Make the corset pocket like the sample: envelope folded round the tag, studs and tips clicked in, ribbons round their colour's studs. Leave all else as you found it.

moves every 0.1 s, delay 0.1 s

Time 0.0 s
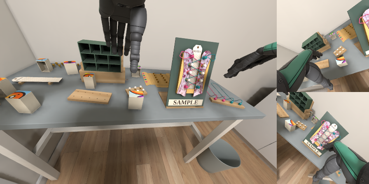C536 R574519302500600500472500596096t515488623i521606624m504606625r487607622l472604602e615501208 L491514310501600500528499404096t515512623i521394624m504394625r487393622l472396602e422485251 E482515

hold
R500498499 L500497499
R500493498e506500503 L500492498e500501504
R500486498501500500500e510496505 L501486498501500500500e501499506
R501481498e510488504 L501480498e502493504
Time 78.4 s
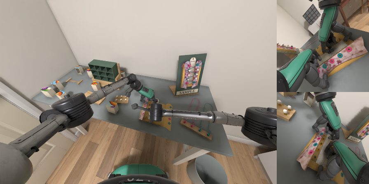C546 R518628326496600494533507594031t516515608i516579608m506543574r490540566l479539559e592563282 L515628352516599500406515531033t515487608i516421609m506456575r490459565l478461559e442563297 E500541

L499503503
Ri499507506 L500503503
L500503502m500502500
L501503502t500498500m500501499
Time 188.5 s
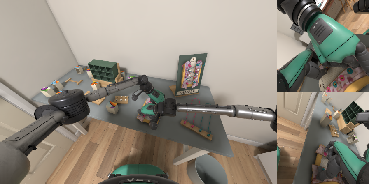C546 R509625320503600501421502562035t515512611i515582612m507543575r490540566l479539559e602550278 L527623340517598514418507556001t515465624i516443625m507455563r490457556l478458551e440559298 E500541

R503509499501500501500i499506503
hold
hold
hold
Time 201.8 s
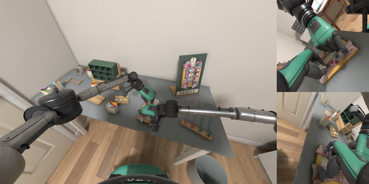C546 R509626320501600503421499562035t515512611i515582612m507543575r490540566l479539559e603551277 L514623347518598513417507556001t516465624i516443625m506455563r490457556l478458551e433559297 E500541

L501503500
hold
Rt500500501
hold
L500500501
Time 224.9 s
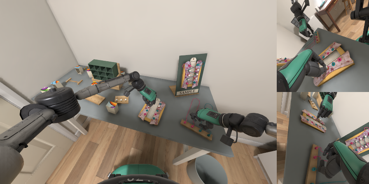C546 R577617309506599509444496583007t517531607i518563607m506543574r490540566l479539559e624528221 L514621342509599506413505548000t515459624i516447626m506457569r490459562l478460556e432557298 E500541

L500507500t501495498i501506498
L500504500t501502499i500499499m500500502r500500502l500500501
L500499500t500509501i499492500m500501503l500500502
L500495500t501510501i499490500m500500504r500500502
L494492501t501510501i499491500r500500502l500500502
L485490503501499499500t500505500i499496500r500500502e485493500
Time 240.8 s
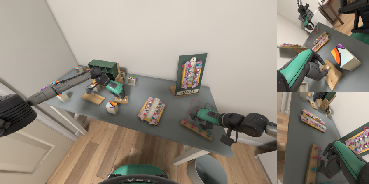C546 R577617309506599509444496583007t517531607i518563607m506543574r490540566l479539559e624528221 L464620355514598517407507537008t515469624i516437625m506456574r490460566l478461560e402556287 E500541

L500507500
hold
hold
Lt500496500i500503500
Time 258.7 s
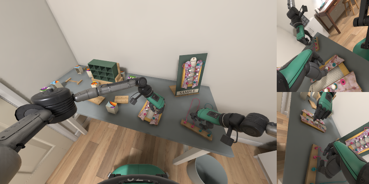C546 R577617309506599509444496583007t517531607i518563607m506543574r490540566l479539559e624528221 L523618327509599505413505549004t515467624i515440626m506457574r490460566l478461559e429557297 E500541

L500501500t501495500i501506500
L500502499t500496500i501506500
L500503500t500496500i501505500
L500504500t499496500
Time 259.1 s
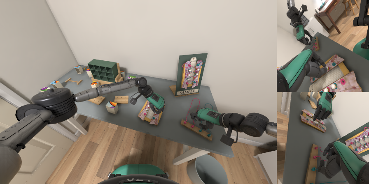C546 R577617309506599509444496583007t517531607i518563607m506543574r490540566l479539559e624528221 L523619327509599505413505549000t515461624i517447626m506457574r490460566l478461559e429558297 E500541

L500505500t500497499i500505498
L500507500t501490497i501510497m500500498r500500498l501500499
L500510500t501487495i502513495m500500497r500500497l501500497
L499510500t501488496i502509496m500500497r500500497
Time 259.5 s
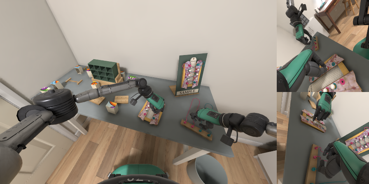C546 R577617309506599509444496583007t517531607i518563607m506543574r490540566l479539559e624528221 L523620328509599505413506549000t515461625i517450625m506457573r490460565l479461559e430559297 E500541

Lt502480493i503517493m500500497r500500497l500500497
Lm500500497r500500497
Lm500500497r500500497l501499498
Lt501493498i500505498m500500497r500500497l501499498
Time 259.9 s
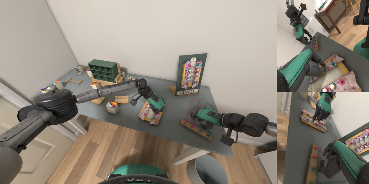C546 R577617309506599509444496583007t517531607i518563607m506543574r490540566l479539559e624528221 L523621328510599506413506549000t515459625i518450625m506457569r490460561l479461555e430559297 E500541

R497504500 L500507500t501496499i500501499m500500499r500499500l500499500
R491512498 L500504500t500498500i499500500m500500503r500499503l500500502
R489517498 L500500500m500500505r500500504l500501504e500496502
R493516499 L499496500t501494498i500503499r500500504
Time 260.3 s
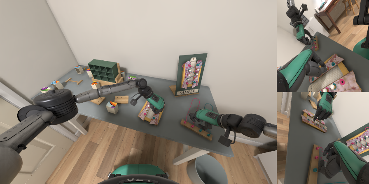C546 R575620308506599509444496583007t517531607i518563607m506543574r490540566l479539559e624530224 L523620327509599506413505549000t514461625i517449625m506457569r490459562l479460555e430558297 E500541

R498510500 L498486500499499500500t502482494i503515494m500499500r499500500l501500500
R500504499 L495473498499496500500t502484494i503514494m500500497r500500497l500500498
L485472496500488501500t501498499i499499500r500500497
L471482494499478502500i496498500m500500501r500500501l500500501
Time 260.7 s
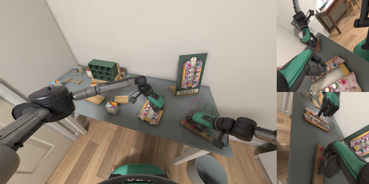C546 R574624308506599509444496583007t517531607i518563607m506543574r490540566l479539559e624530225 L521613327509600505411505544000t514458625i521450625m506456570r490459562l479460556e423554297 E500541

L461492491498471502500t502481493i500518492m500500499r500499499l500499499e447485485
L458496490498467501500m500500497r500499497l501499498
L458497490498466501500t503481493r500500497
L458498489497466501500t503485495i502515494m500500497r500500497l500499498
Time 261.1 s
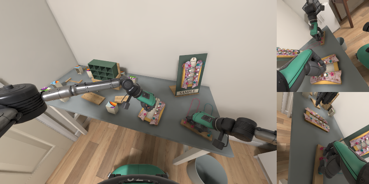C546 R574624308506599509444496583007t517531607i518563607m506543574r490540566l479539559e624531225 L505609323504600506400503502000t513457624i517449626m506456567r490459560l479460554e401548289 E500541

R500500500 L458499489497466500500t502496498i500505498m500500497r500499497l500500498
L458502490497466500500t502497499i500503499m500499498r499499498l500499498
L457504491497466500500t502497498m500499501r499500501l500500501
L457505491497465500500m500500503r500500502
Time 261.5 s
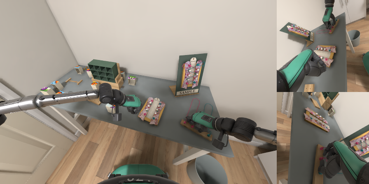C546 R574624308506599509444496583007t517531607i518563607m506543574r490540566l479539559e624531225 L486609319501600503411502454000t513458624i517448626m506456564r490458557l479459552e385547275 E500541

L462507492498469500500r500500502l500501502
L471508494498477500500
L483507496499486500500m500500501r500500501
L493503499499493501500
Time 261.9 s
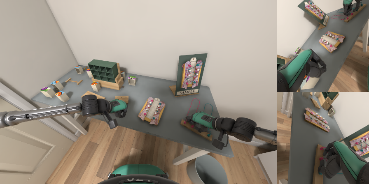C546 R574624308506599509444496583007t517531607i518563607m506543574r490540566l479539559e624531225 L472612316501600500436501423000t513459624i517448626m506456567r490458560l478460554e378547265 E500541

hold
L500500500
hold
hold
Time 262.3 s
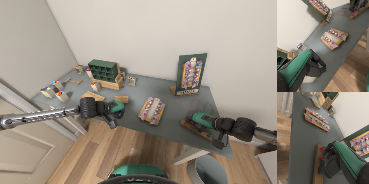C546 R574624308506599509444496583007t517531607i518563607m506543574r490540566l479539559e624531225 L471613315500600500439500421000t513459624i517448626m506456568r490458560l478460554e378547265 E500541

hold
R500499499 Li501503499
R500498498 Lt501496499
R500498498
hold
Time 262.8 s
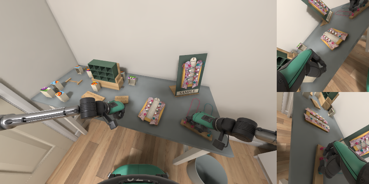C546 R574623307506599509444496583007t517531607i518563607m506543574r490540566l479539559e624530225 L471613315500600500439500421000t513459624i518448626m506456568r490458560l478460554e378548265 E500541

hold
R500501501t500501500i500499500
R501502502t500505500i500495501
R501502502
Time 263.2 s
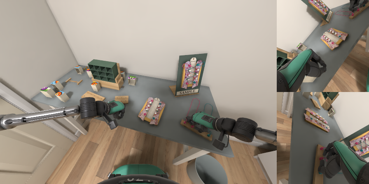C546 R574624308506599509444496583004t517533607i518562608m506543574r490540566l479539559e624531225 L471613315500600500439500421000t513459624i518448626m506456568r490458560l478460554e378548265 E500541

Ri500495500 Lt501497498
Ri501494500
Rt500501500i501494500
Rt500501500i501494499
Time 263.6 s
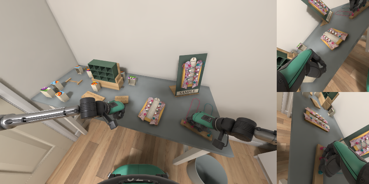C546 R574624308506599509444496583000t517536607i519555609m506543574r490540566l479539559e624531225 L471613315500600500439500421000t513459623i518448626m506456568r490458560l478460554e378548265 E500541

Rt500498500i500498499
Rt501502498i501496497m500500499r500500499l500500499
Rt501504497i501495497m500500497r500500497l500500497
Rt501504498m500500497
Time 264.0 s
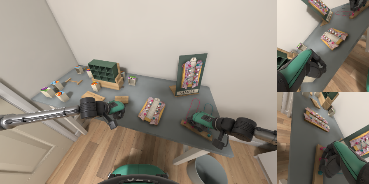C546 R574624308506599509444496583000t518537605i520551607m506543572r490540564l478539558e624531225 L471613315500600500439500421000t513459623i518448626m506456568r490458560l478460554e378548265 E500541

Rm500500497r500500497l501501497
Rt500503499m500500498
Rt500501500i500501500m500500499l501500500
Rt500496501i499508501m500500502r500500502l500500502
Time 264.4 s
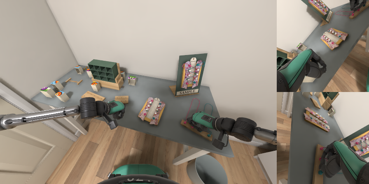C546 R574624308506599509444496583000t518538605i520551607m507543569r491540562l479540556e624531225 L471613315500600500439500421000t513459623i518448626m506456568r490458560l478460554e378548265 E500541

Rt500493501i498512501m500501503r499501503l500500503 Lt501496499
Rt500493502i498511501m500501503r499501503l500500502
Rt500496500i499506500m500500502r500500502l500500502
Ri500502500m500500502l500499501
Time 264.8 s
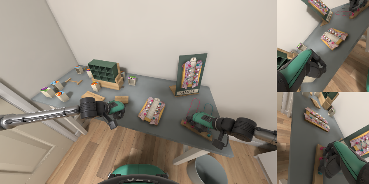C546 R574624308506599509444496583008t518531606i518564608m507544573r490541565l479540559e624531225 L471613315500600500439500421000t513459623i518448626m506456568r490458560l478460554e378548265 E500541

Rr500499501
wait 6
R500501501
R500502502
hold
hold
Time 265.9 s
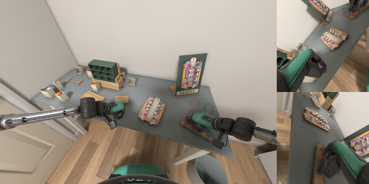C546 R574625308506599509444496583008t518530606i518564608m507544574r490540566l479539559e624531226 L471613315500600500439500421000t513459623i518448626m506456568r490458560l478460554e378548265 E500541

hold
Rt500505500i500495500
R501499499
Ri501495500
Ri501495500
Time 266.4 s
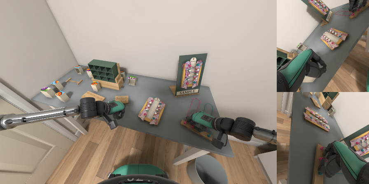C546 R574624308506599509444496583002t518535606i518560608m507544574r490540566l479539559e624531226 L471613315500600500439500421000t513459623i518448626m506456568r490458560l478460554e378548265 E500541

Rt500501500i501495500
Rt500501500i500495500
Rt500499500i499500500
R500500500t500501499i500498499m500500499
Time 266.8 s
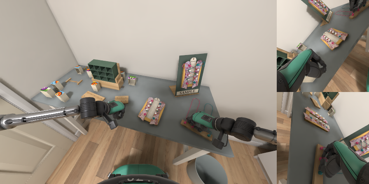C546 R574624308506599509444496583000t517535606i519555608m507544574r490540566l479539559e624531226 L471613315500600500439500421000t513459623i518448626m506456568r490458560l478460554e378547265 E500541

Rt501502499i501497498m500500497r500500498l500500498
Rt500502499r500500497l501500497
Rt500503499i500496499m500500497r500500497
Rm500500497r500500497l501501498
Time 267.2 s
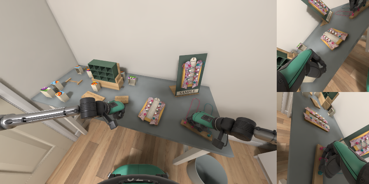C546 R574624308506599509444496583000t518536605i519553607m507544571r490540564l479539557e624531226 L471613315500600500439500421000t513459623i518448626m506456568r490458560l478460554e378548265 E500541

Ri500497499m500500497l500501498
Rt500503499r500501498
hold
Rm500500499r500501499
Rl500500499
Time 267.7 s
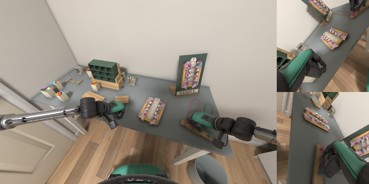C546 R574624308506599509444496583000t517538605i519552607m507544567r490541560l478540554e624531226 L471613315500600500439500421000t513459623i518448626m506456568r490458560l478460554e378548265 E500541

Ri500497499
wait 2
R500492500
R499484500 Lt501497499
R493479500500498500500t501503499i501497499r500501499
R485481500500495500500i500498499m500500498r500501498l500501499
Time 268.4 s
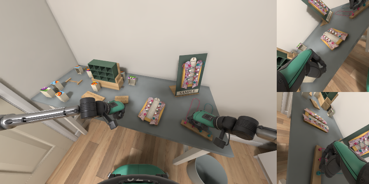C546 R574620308506599509444496583000t517538605i519551607m507544567r490541560l478540554e624529223 L471613315500600500439500421000t514459623i518448626m506456568r490458560l478460554e378547265 E500541

R469488499500491500500t500502500i500498500m500500499
R454497499500488500500
R446501499500486501500r500500501l501500501
R445502499501485501500t500503499
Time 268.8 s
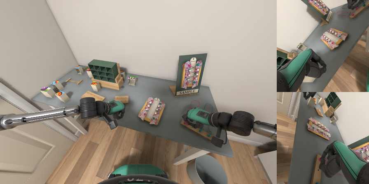C546 R559616308505599510432496574000t517538606i519551608m507544566r490542558l478541553e624532232 L471613315500600500439500421000t514459623i518448626m506456568r490458560l478460554e378548265 E500541

R445502498501485501500
R446502498500486500500
R447501501500487500500i501497499e487515547
R449502506501488501500e482514548
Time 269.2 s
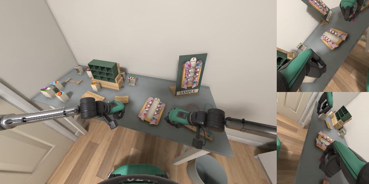C546 R535617307502599511418496557000t517538606i519551608m507544566r490542560l479541554e620540251 L471613315500600500439500421000t514459623i518448626m506456568r490458560l478460554e378548265 E500541

R454502514501492501500e478514546
R459503520t500504499i500497498
R464503524500499500500t500505498i500496497r500500499l500500499
R468502527m500500499r500500498
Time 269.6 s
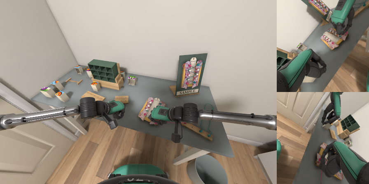C546 R516618314501599511413495549000t517539606i519550608m507544566r490542560l479541554e610545269 L471613315500600500439500421000t514459623i518448626m506456568r490458560l478460554e378547265 E500541

R476501530t501506497i501495497m500501498l500500498 Lt501496499
R483501531i501494496r499501498l500501498
R490501528t501507497m500501498
R495501522r500501498
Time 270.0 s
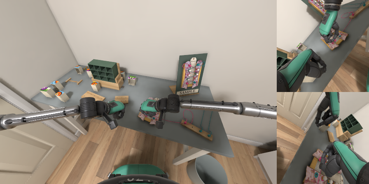C546 R507619327501599511413495549000t517539606i519550608m507545564r490542557l478542552e601547280 L471613315500600500439500421000t514459623i518448626m506456568r490458560l478460554e378547265 E500541

R498501512t501506497
R499500504t501503498i501496498
Ri501497498m500499501r500499501l500499501
Rm500499502r500499502l501499502
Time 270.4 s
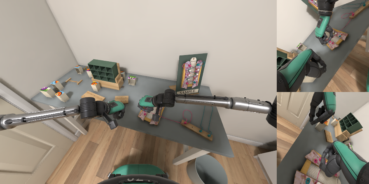C546 R506619331501599511413495549000t517539606i519550608m507545563r490543556l478542551e600547281 L471613315500600500439500421000t514459623i518448626m506456568r490458560l478460554e378547265 E500541

Rm500499503r500499502
Rr500500502
R500500499t500504498i500496497l500500501
R501502494t500505498m500500499r499500500e502498499
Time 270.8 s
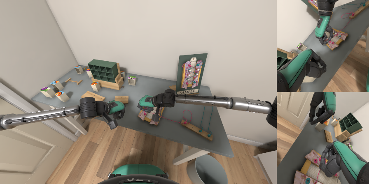C546 R506619331501599511413495549000t518539606i520551608m507544566r490542559l479541553e600547281 L471613315500600500439500421000t514459623i518448626m506456568r490458560l478460554e378547265 E500541

R502504490i501495497r500500499l500500499 Lt501497499
R501504493m500501498r500501498
R500504498
Rl500501499
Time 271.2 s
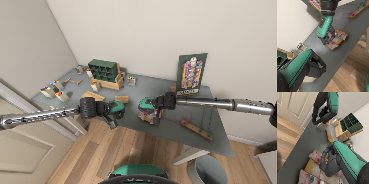C546 R506621329501599511413495549000t518539606i520551608m507545565r490543558l478541552e601548280 L471613315500600500439500421000t514459623i518448626m506456568r490458560l478460554e378547265 E500541

R500502501
R500502500
R500503500
R501504499
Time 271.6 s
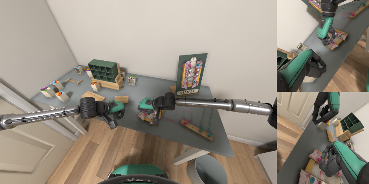C546 R506622329501599511413495549000t518539606i520551608m507545564r490543557l478542552e600548280 L471613315500600500439500421000t514459623i518448626m506456568r490458560l478460554e378547265 E500541

R501505499t501505497m500500499r500500499
R501505500t501506497i501493496
Rt501507497i501493496l500500499
Rt501508496i501492495
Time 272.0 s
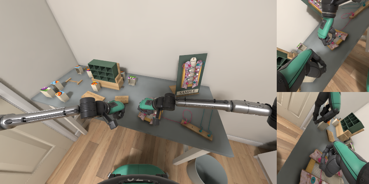C546 R506622329500599512413495549000t518540606i520550607m507545563r490543557l478542552e600548280 L471613315500600500439500421000t514459623i518448626m506456568r490458560l478460554e378547265 E500541

Rt501509496i502491495
Rt501509495
R503505500
R504507500
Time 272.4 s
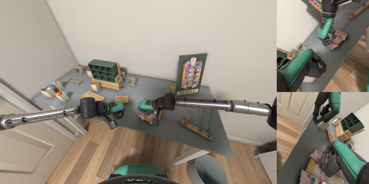C546 R506622329500599512413495549000t517540605i519550607m507545563r490543556l478542551e600548280 L471613315500600500439500421000t514459623i518448626m506456568r490458560l478460554e378547265 E500541

R504509500i502491495
R503510500
Rt501509496
hold
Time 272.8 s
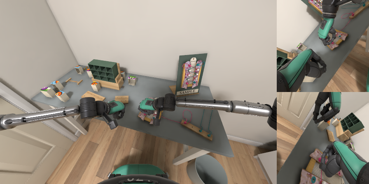C546 R506623329500599512413494549000t518540605i520550606m507545563r490543556l478542551e601549280 L471613315500600500439500421000t514459623i518448626m506456568r490458560l478460554e378548266 E500541

hold
R504510501
R505512501
R505514500
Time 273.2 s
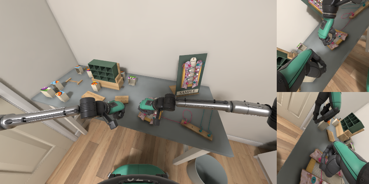C546 R506623330500599512413494549000t518540605i520550606m507545563r490543556l478542551e601549280 L471613315500600500439500421000t513459623i518448626m506456568r490458560l478460554e378548266 E500541

R504513499
R504513499
hold
hold
R503510499t501507497i501493497l500500501
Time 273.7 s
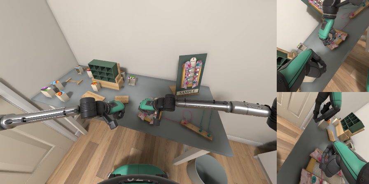C546 R507624330500599512413494549000t518540604i520550606m507545563r490543556l478542551e601549280 L471613315500600500439500421000t514459623i518448626m506456568r490458560l478460554e378548266 E500541

R502506499t500501500i500501500m499499504r500500503
R501503499t500494502i499509502m499500507r500497505l501498504
R499499499t500491503i498512502m500499509r500498505l501498507
R499498500t500490504i498512503m500499507l501498506
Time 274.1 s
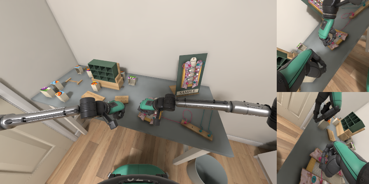C546 R507624329501599511413495549000t518538604i520555606m506544569r490541560l478540554e600549280 L471613315500600500439500421000t513459623i518448626m506456568r490458560l478460554e378547265 E500541

Rt500493502i498506501r500500502
R500498500t500498500i499501500r500500502l500500502
R500498500r500500502
R500495500t500501499r500500502
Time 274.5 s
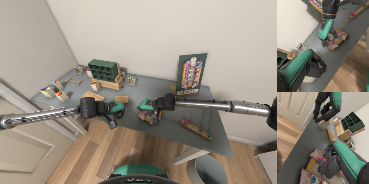C546 R506623329501599511413495549008t518530607i518564608m506543574r490540563l478539559e600549280 L471612315500600500439500421000t513459623i518448626m506456568r490458560l478460554e378547265 E500541

R500492500r500500502
R500485500 L500500500
R501479500
R506476499500501500500
